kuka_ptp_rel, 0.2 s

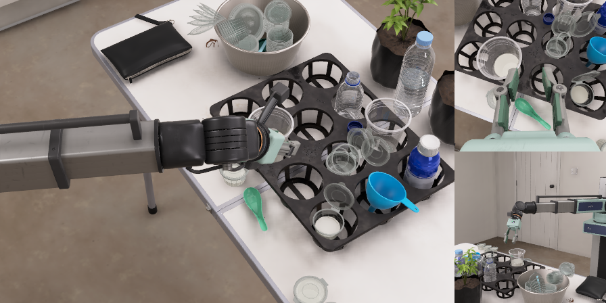R joints 28 92 127 124 37 -63 123, 829 -278 153, 67 25 -70, 34 -94 0, 37. Torso joints 500. Camera 303 -958 1173, 33 54 -77, 85 -53 -1

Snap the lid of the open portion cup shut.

PTP_REL {A1 0.69, A2 0.81, A3 16.1, A4 16.2, A5 -4.43, A6 -4.12, A7 1.55}
GRIP(8.6)
